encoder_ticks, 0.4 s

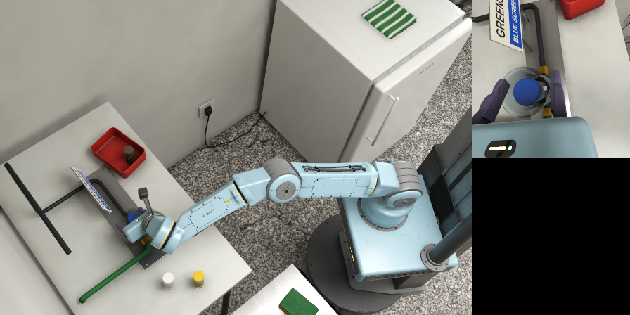R joints 1 67 31 45 121 -85 120, 833 -10 108, 42 -66 -62, -83 -55 2, 67. Torso joints 461. Base. Camera 707 642 1583, -11 -48 -87, -99 13 5
2054,2806,2401,2560,3423,1080,3411,67,461,0,0,2048

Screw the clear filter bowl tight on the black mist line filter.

2181,2735,2479,2772,3205,1382,3236,67,461,0,0,2048
